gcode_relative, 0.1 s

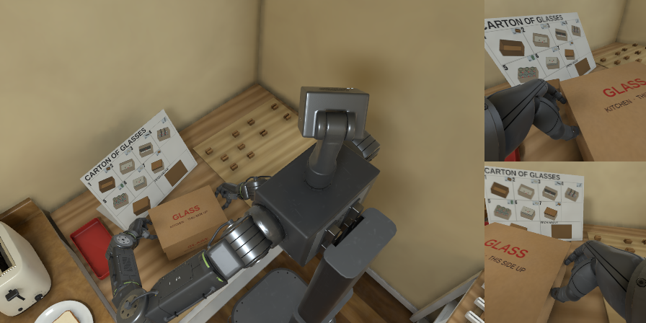R 390 50 982, 13 55 -82, 96 -27 -3, 31, tips 10 9 104, 11 70 105, 5 37 61, -8 34 54, -18 32 49. L 460 304 982, -17 -54 -82, -97 26 3, 31, tips 10 -9 104, 11 -69 105, 6 -37 61, -8 -34 54, -18 -33 49. Base. Camera -174 449 2173, 44 -40 -81, -67 -74 0

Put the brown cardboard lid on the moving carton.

T1 G91 G1 X0.4 Y-0.2 Z-2.1 A0.0 B0.0 C0.0 S30.6
T2 G91 G1 X0.1 Y0.5 Z-3.1 A0.0 B0.0 C0.0 S30.7
